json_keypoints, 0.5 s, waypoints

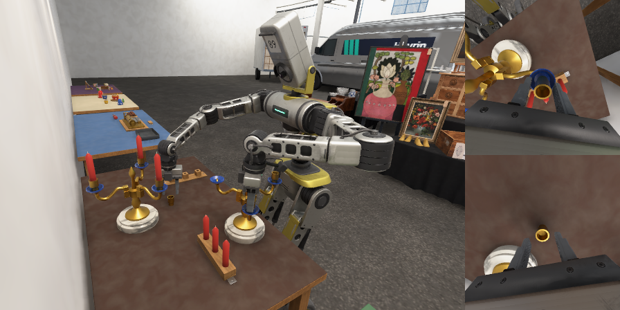R 566 -117 829, 0 0 -100, -97 25 0, 48. L 373 281 973, 0 -3 -100, 55 84 -2, 43. Base. Camera 703 873 1418, -37 -85 -38, -92 39 4
{"right": {"points": [566.2, -117.1, 949.4, 598.7, -125.6, 829.3, 532.9, -108.5, 829.5]}, "left": {"points": [372.9, 283.9, 1093.0, 389.9, 307.3, 972.3, 355.3, 254.2, 973.8]}, "base": [0.0, 0.0, 0.000]}

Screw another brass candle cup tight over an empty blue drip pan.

{"right": {"points": [566.1, -117.0, 949.2, 598.6, -125.6, 829.1, 532.8, -108.5, 829.3]}, "left": {"points": [373.5, 283.7, 1092.9, 356.8, 308.0, 972.3, 388.9, 253.4, 973.5]}}
